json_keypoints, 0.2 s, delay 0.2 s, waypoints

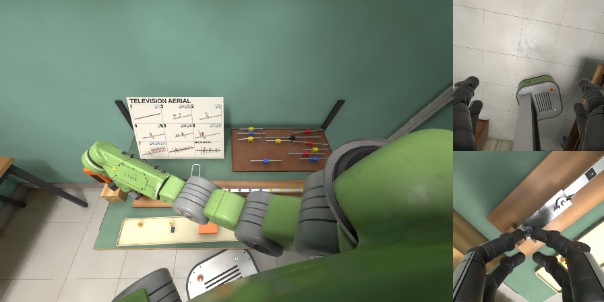R 498 176 81, 0 0 -100, -91 -42 0, 9, tips 18 -13 147, 18 13 147, -18 13 147, -18 -13 147. L 20 541 134, 0 0 -100, 96 -28 0, 126, tips 18 74 147, 18 -74 147, -18 -74 147, -18 74 147. Base. Head -25 55. Camera 98 -27 759, 52 -24 -82, -42 -91 0
{"right": {"points": [497.8, 176.9, 200.6, 511.5, 182.7, 80.6, 484.8, 170.2, 80.6], "thumb": [18.1, -12.6, 146.7], "index": [18.4, 12.8, 146.7], "middle": [-18.4, 12.9, 146.9], "ring": [-18.4, -12.8, 146.9]}, "left": {"points": [20.3, 541.0, 254.1, 90.2, 520.9, 134.0, -50.0, 562.0, 134.3], "thumb": [18.4, 74.0, 146.6], "index": [18.4, -74.1, 146.5], "middle": [-18.4, -74.1, 146.5], "ring": [-18.4, 74.1, 146.5]}, "base": [0.0, 0.0, 0.000], "head": [-0.436, 0.961]}

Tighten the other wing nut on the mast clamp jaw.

{"right": {"points": [513.6, 176.2, 200.6, 526.5, 169.1, 80.6, 500.7, 182.4, 80.6], "thumb": [18.1, -12.5, 146.6], "index": [18.4, 12.9, 146.7], "middle": [-18.4, 13.2, 147.0], "ring": [-18.4, -11.8, 145.9]}, "left": {"points": [19.3, 540.8, 254.2, 89.6, 520.5, 134.3, -50.5, 561.9, 134.1]}, "base": [0.4, -0.2, -0.001]}
